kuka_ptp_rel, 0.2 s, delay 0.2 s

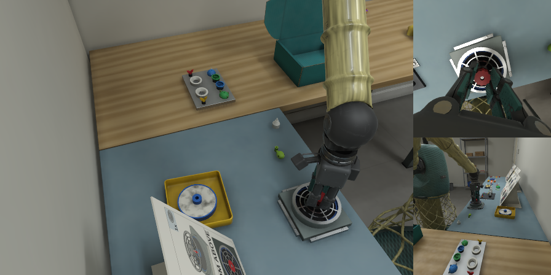R joints 119 21 51 123 -78 -54 -74, 559 11 73, -1 0 -100, -30 -95 0, 29. Torso joints 616. Camera 806 409 696, 2 -69 -73, -100 0 -3

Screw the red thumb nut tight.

PTP_REL {A1 1.42, A2 -1.29, A3 -1.75, A4 0.03, A5 1.07, A6 2.10, A7 22.41}
GRIP(15.7)
SET_torso({t1 1.7})
